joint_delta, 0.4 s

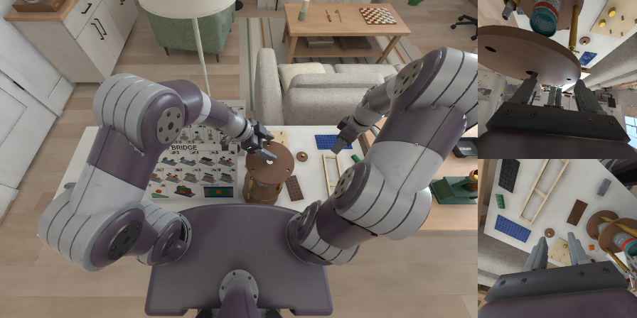R joints 30 11 30 99 0 40 -72, 372 -367 1033, -1 0 -100, -68 74 0, 40. L joints -26 -4 55 93 76 41 -128, 349 -109 1064, 0 -71 -71, 100 0 0, 70. Torso joints 769. Base. Head 0 62. Camera 6 -2 1626, 47 0 -88, 0 -100 0

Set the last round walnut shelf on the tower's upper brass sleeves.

R500500500501500500500500 L500523547469547492440490 B500500500
